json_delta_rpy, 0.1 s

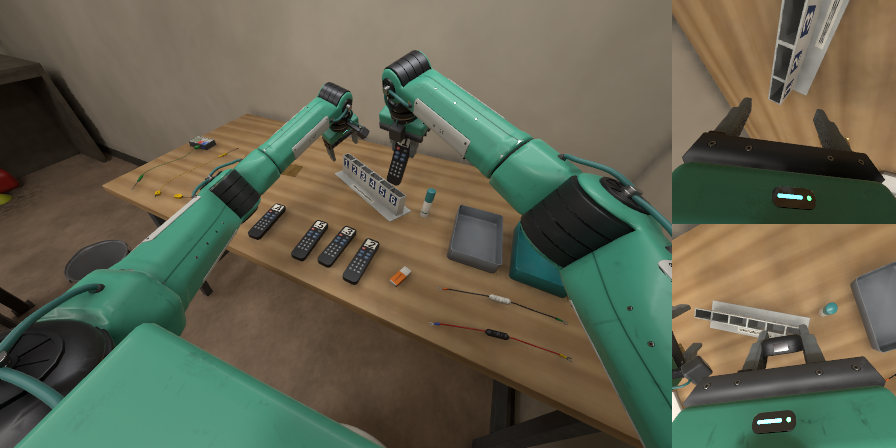R 777 118 211, 42 -5 -90, -24 -97 -6, 41. L 873 327 122, 46 5 -88, -78 49 -38, 87. Camera 133 34 539, 66 29 -70, 40 -92 0

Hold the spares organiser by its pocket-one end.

{"right": {"position": {"x": 1.7, "y": 0.1, "z": 0.6}, "rotation": {"roll": -0.4, "pitch": -0.8, "yaw": 0.4}, "grip": 0.29}, "left": {"position": {"x": 3.1, "y": 1.0, "z": -3.5}, "rotation": {"roll": 0.9, "pitch": 0.2, "yaw": -0.1}}}
